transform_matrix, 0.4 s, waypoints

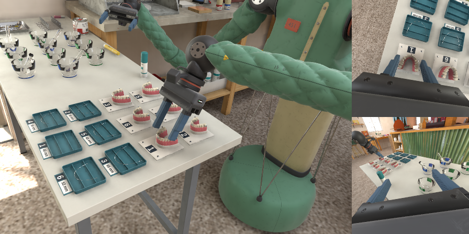R 690 -490 148, 71 67 -21, 70 -71 12, 110. L 853 94 47, 50 3 -86, 5 -100 -1, 54. Camera 1200 542 451, -54 -64 -54, -79 60 8
right matrix: 0.064 0.698 0.714 0.690 0.231 -0.706 0.669 -0.490 0.971 0.122 -0.206 0.148; gripper: 0.110
left matrix: 0.864 0.050 0.501 0.853 0.040 -0.999 0.031 0.094 0.502 -0.007 -0.865 0.047; gripper: 0.054

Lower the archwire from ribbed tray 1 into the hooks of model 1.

right matrix: 0.063 0.697 0.714 0.690 0.232 -0.706 0.669 -0.490 0.971 0.123 -0.206 0.148
left matrix: 0.863 0.045 0.502 0.852 0.037 -0.999 0.025 0.093 0.503 -0.003 -0.864 0.044
